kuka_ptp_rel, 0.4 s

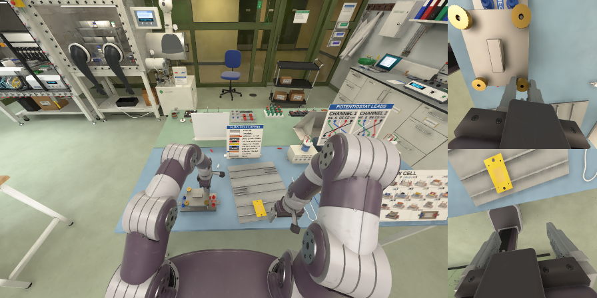R joints 18 7 32 129 1 12 -19, 288 -263 186, 1 0 -100, 0 -100 0, 94. L joints -13 46 25 76 0 32 92, 498 89 99, 0 0 -100, 98 -19 0, 25. Torso joints 835. Base. Camera 25 -3 866, 72 -1 -69, -1 -100 0

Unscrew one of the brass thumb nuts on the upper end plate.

R: PTP_REL {A1 0.03, A2 -0.04, A3 0.01, A4 0.05, A5 0.03, A6 -0.03, A7 -0.07}
L: PTP_REL {A1 -0.05, A2 -0.35, A3 0.36, A4 0.14, A5 -0.06, A6 -0.37, A7 47.14}
L: GRIP(39.7)
